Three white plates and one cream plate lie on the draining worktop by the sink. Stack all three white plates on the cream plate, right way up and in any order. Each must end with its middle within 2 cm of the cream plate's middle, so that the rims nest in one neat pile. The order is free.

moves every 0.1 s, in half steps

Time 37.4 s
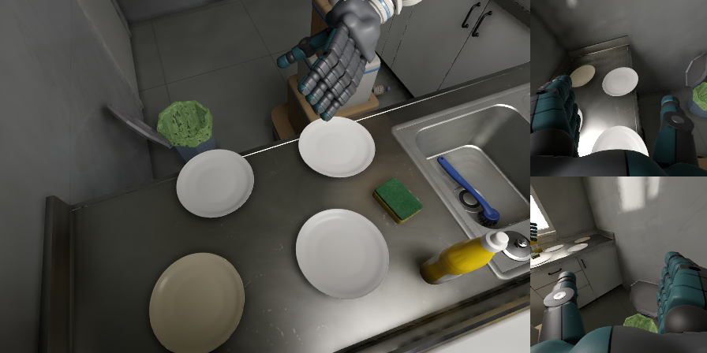C560 R391626546480517404405519523156t500404681i543593684m514593684r486593684l457593684e482586601 L512611375423550460468524592157t500597680i543407683m514407683r486407683l457407683e638546390

R503496499 L503496499t500499500i500501500m500501500r500501500l500501500
L504498500498502499500t500494500i500506500m500506500r500506500l500506500
L503500502495504497500t500488500i500512500m500512500r500512500l500512500
L505504503489506491500t500488500i500512500m500512500r500512500l500512500
L510508504484510485500t500490500i500511500m500511500r500511500l500511500
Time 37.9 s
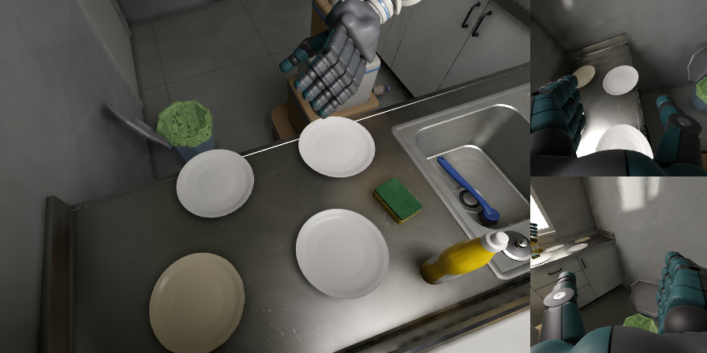C560 R391626546480517404405519523156t500404681i543593684m514593684r486593684l457593684e482586601 L513613376424551460473531591141t500585681i543419684m514419684r486419684l457419684e639547391

L510514506477516480500t500490499i500511500m500511500r500511500l500511500
L511518509473522476500t500490500i500511500m500511500r500511500l500511500
L512520510472526473500t500490500i500511500m500511500r500511500l500511500
L511520512472528473500t500490500i500511500m500511500r500511500l500511500
L511522512472528473500t500490500i500511500m500511500r500511500l500511500
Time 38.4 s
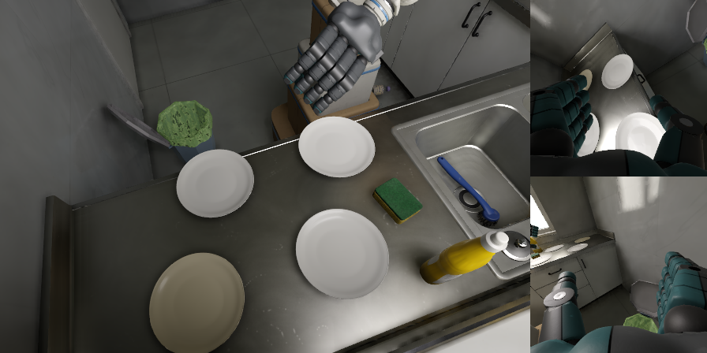C560 R391626546480517404405519523156t500404681i543593684m514593684r486593684l457593684e482586601 L515619378428559463503556582111t500572681i543435684m514435684r486435684l457435684e640551394

L512522515471530472500t500490500i500511500m500511500r500511500l500511500
L514522516471534472500t500490500i500511500m500511500r500511500l500511500
L513520518472534473500t500490500i500511500m500511500r500511500l500511500
L512520515473534476500t500490500i500512500m500512500r500512500l500512500
L513520513471536474500t500490500i500512500m500512500r500512500l500512500
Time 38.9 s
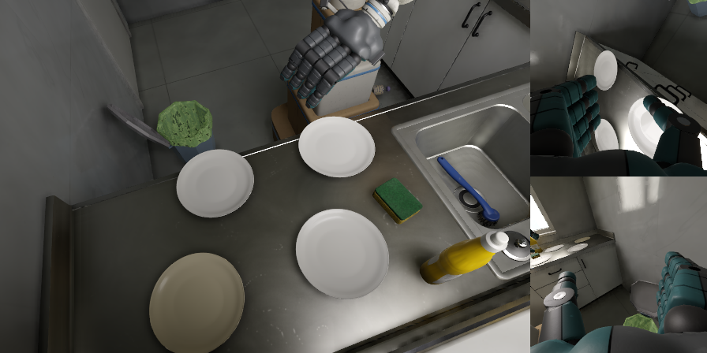C560 R391626546480517404405519523156t500404681i543593684m514593684r486593684l457593684e482586601 L518625383433566467542571557082t500560681i543452684m514452684r486452684l457452684e641556398

L514520511472536473500t500490500i500512500m500512500r500512500l500512500
L514520511472536473500t500489500i500512500m500512500r500512500l500512500
L514520511472538473500t500489499i500513499m500513499r500513499l500513499
L512520510473538471500t500489499i500506499m500506499r500506499l500506499
L513520509473536471500t500488500i500506500m500506500r500506500l500506500
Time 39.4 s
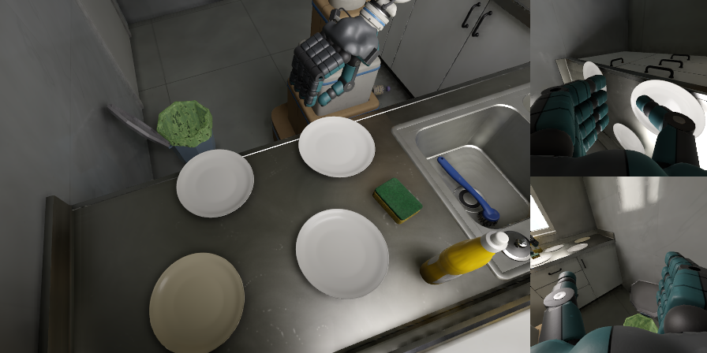C560 R391626546480517404405519523156t500404681i543593684m514593684r486593684l457593684e482586601 L521632386441575471574565518053t500546680i543468683m514468683r486468683l457468683e641561401

L515520510473536471500t500488500
L515520510474538469500t500488500i500503500m500503500r500503500l500503500
L514520511476538468500t500497499i500502499m500502499r500502499l500502499
L513520513478538467500t500490497i500505499m500505499r500505499l500505499
L514518516478540467500t500496500i500501500m500501500r500501500l500501500
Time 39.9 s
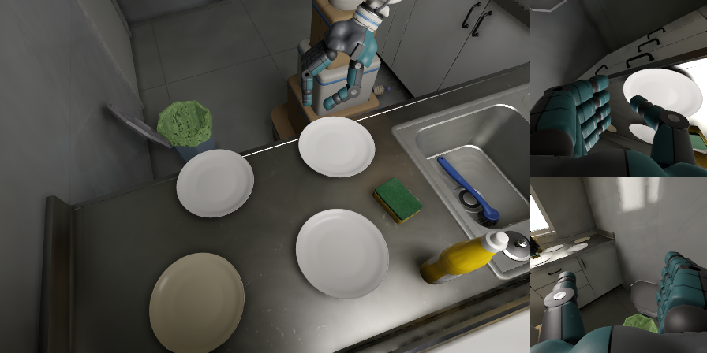C560 R391626546480517404405519523156t500404681i543593684m514593684r486593684l457593684e482586601 L525638389454584472588540476035t500534679i543473683m514473683r486473683l457473683e638572407

L514516516480540468500t500493499i500502500m500502500r500502500l500502500
L514516519483540468500t500500501i500498501m500498501r500498501l500498501
L513514520484542469500t500500501
L513514520486544470500
L516512520486544470500i500499500m500499500r500499500l500499500
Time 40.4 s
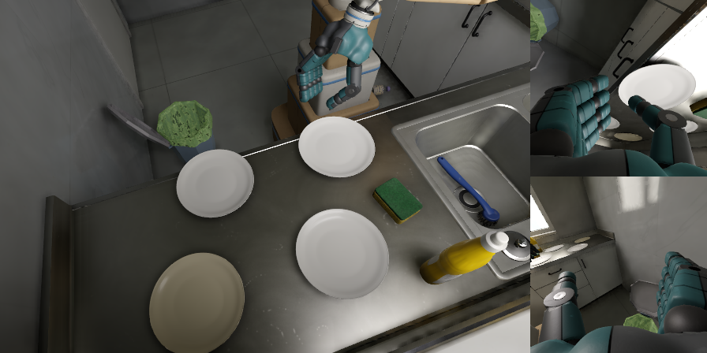C560 R391626546480517404405519523156t500404681i543593684m514593684r486593684l457593684e482586601 L528643394469591474578509438035t500532680i543472684m514472684r486472684l457472684e632585417

L516510520485544471500
L515510517487544473500
L516510512487546473500
L519510507486546474500
R503496499 L521510504483546475500
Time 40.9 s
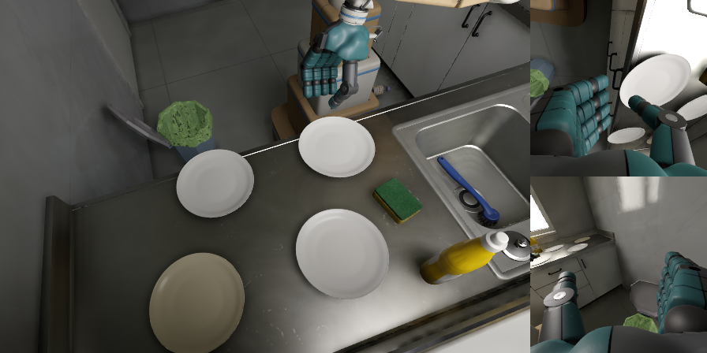C560 R391626546480517404405519523156t500404681i543593684m514593684r486593684l457593684e482586601 L533646398480594472543483411035t500532680i543471684m514471684r486471684l457471684e626595429

L524508499483546475500
L527508496483544475500
L528508489482544476500
L529506488482542476500
L527504487482534479500
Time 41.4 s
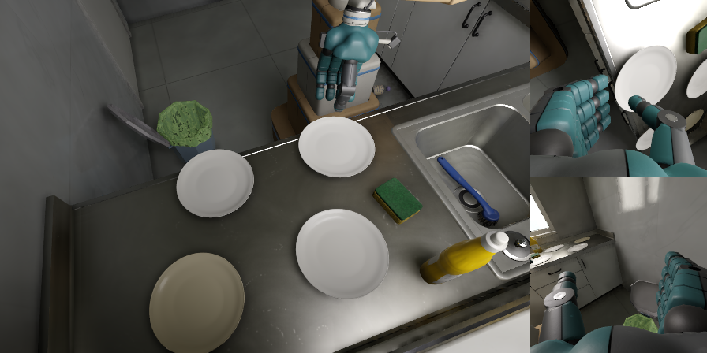C560 R391626546480517404405519523156t500404681i543593684m514593684r486593684l457593684e482586601 L540648396489592463498463407035t500532680i543471684m514471684r486471684l457471684e626598441

L522504488486528481500
L517502492491520487500
L512500493494512491500
hold
L504498498498502499500
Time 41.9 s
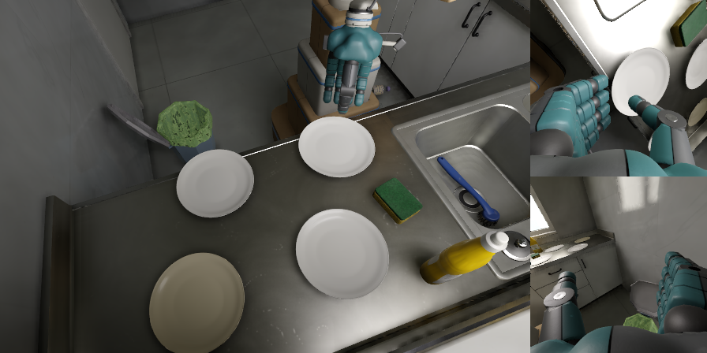C560 R391626546480517404405519523156t500404681i543593684m514593684r486593684l457593684e482586601 L543649395492591459482458411035t500532680i543471684m514471684r486471684l457471684e626599447

hold
hold
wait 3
L504498498
hold
hold
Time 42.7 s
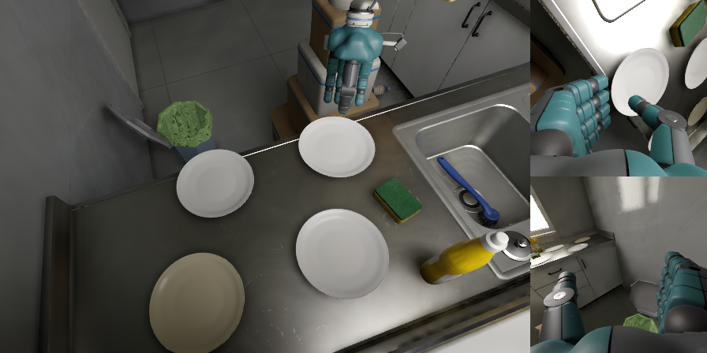C560 R391626546480516404405519523156t500404681i543593684m514593684r486593684l457593684e482586601 L543649395492591458482457411035t500532680i543471684m514471684r486471684l457471684e627598446

L503500499t500499500i500501500m500501500r500501500l500501500
L502510494t500495500i500505500m500505500r500505500l500505500
L499520490502498501500
L499528490t500495500i500505500m500505500r500505500l500505500
L499532494t500495500i500505500m500505500r500505500l500505500
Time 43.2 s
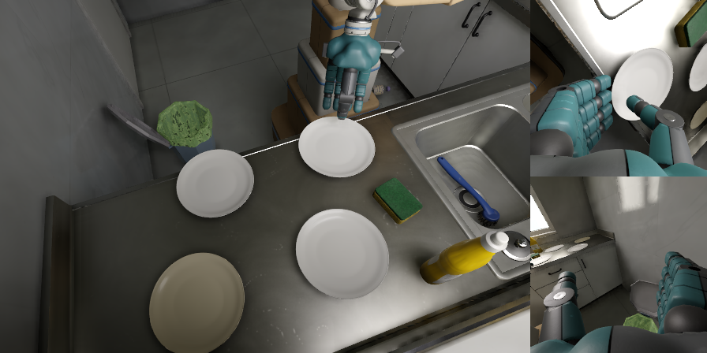C560 R391626546480517404405519523156t500404681i543593684m514593684r486593684l457593684e482586601 L543654393492591459482458411026t500528680i543477684m514477684r486477684l457477684e626598445

L500528496t500495500i500505500m500505500r500505500l500505500
L502520494t500495500i500505500m500505500r500505500l500505500
L499510483t500495500i500505500m500505500r500505500l500505500
L497502472t500495500i500505500m500505500r500505500l500505500
L495500466t500495500i500505500m500501500r500501500l500505500
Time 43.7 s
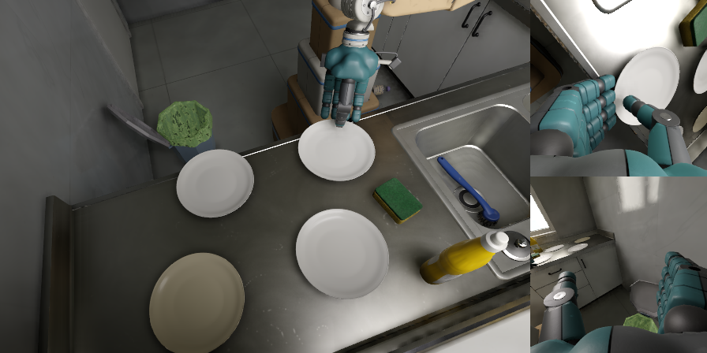C560 R391626546480517404405519523156t500404681i543593684m514593684r486593684l457593684e482586601 L542658389492591459483458411012t500521680i543484684m514484684r486484684l457484684e626598442

L497500467t500495500i500506500m500499500r500499500l500506500
L495500466t500495500
L495500466t500495500i500506500l500506500
L495500463t500495500
L495500463t500495500
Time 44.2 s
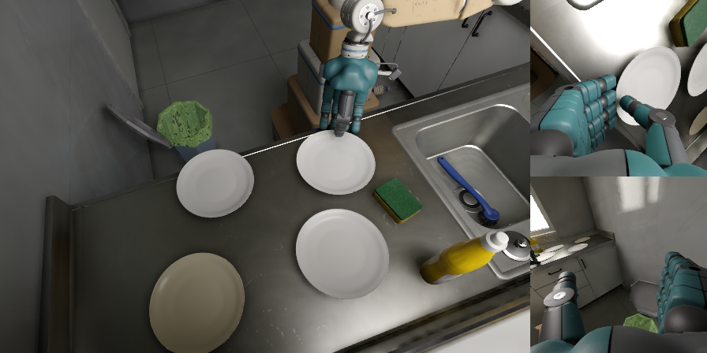C560 R391626546480516403405519523156t500404681i543593684m514593684r486593684l457593684e482586601 L540659380492591459483458411004t500515680i543485684m514485684r486485684l457485684e626595427

L497504472t500495500i500506500l500506500
L500510481
L500512486t500498499i500502499m500502499r500502499l500502499
L499508487t500496498i500503499m500503499r500503499l500503499
L499504490t500495498i500504499m500504499r500504499l500504499
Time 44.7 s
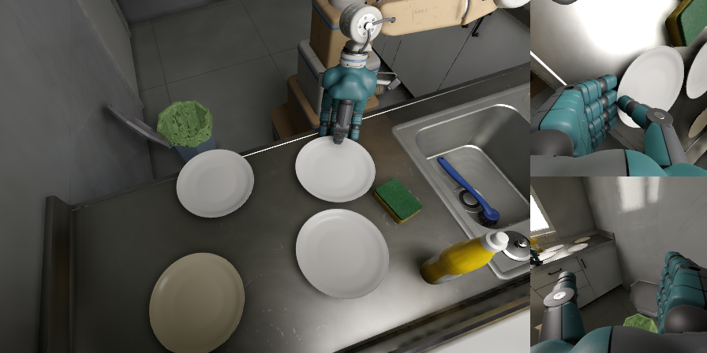C560 R391626546480516404405519523156t500404681i543593684m514593684r486593684l457593684e482586601 L539661375492591459483458411000t500511680i543486684m514486684r486486684l457487684e624594422

L500502493t500495498
L502502494t500495498i500504499l500504499
L502502497t500494498m500504499r500504499
Lt500493497
hold
Lt500492496i500504498m500504498r500504498l500504498
L503494499
